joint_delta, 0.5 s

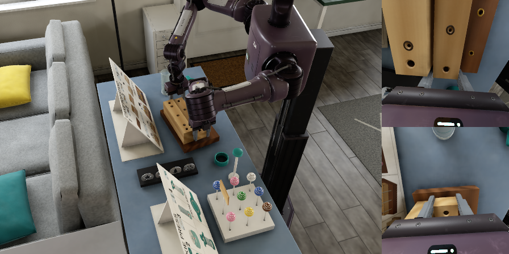R joints 89 44 -120 106 -60 -9 39, 414 -200 67, 0 0 -100, -93 -36 0, 50. L joints 87 16 -120 112 -63 -14 114, 322 42 68, 0 0 -100, -94 -35 0, 50. Torso joints 867. Base. Camera 495 1140 1257, -8 -69 -71, -100 10 2

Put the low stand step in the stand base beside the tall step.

R477489495478519489489489 L479495488478518483482489 B500500500
